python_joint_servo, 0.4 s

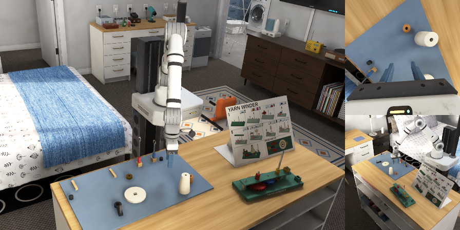R joints 32 37 106 1 37 -95, 509 -274 970, 1 0 -100, 89 -45 0, 47. Torso joints 594. Base. Camera 1436 -959 1811, -71 52 -47, 56 83 8
arm.servo_j([0.551, 0.637, 1.846, 0.010, 0.653, -1.658])
arm.gripper.move(0.047)
torso.move(0.594)
base.move(0.000, 0.000, 0.000)

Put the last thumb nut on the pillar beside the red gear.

arm.servo_j([0.745, 0.712, 1.799, 0.006, 0.629, -1.927])
